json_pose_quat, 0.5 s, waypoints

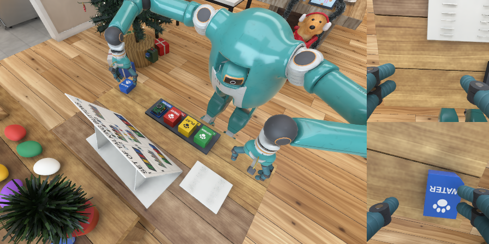R 447 -400 79, 0 1 -100, 42 -91 -1, 72, tips 0 -45 145, 12 44 147, -12 44 147. L 426 301 133, 0 -1 -100, 13 -99 1, 80, tips 0 49 146, 12 -48 146, -12 -48 147. Base. Camera 757 289 711, -43 -39 -82, -70 71 4
{"right": {"position": [0.447, -0.400, 0.079], "rotation": [0.006, -0.976, -0.217, -0.003], "gripper": 0.072, "thumb": [0.000, -0.045, 0.145], "index": [0.012, 0.044, 0.147], "middle": [-0.012, 0.044, 0.147]}, "left": {"position": [0.426, 0.301, 0.133], "rotation": [0.003, 0.998, 0.065, 0.002], "gripper": 0.080, "thumb": [0.000, 0.049, 0.146], "index": [0.012, -0.048, 0.146], "middle": [-0.012, -0.048, 0.147]}, "base": [0.000, 0.000, 0.000]}

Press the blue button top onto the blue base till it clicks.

{"right": {"position": [0.450, -0.424, 0.060], "rotation": [0.004, -0.991, -0.134, -0.002], "gripper": 0.073}, "left": {"thumb": [0.000, 0.049, 0.145]}}
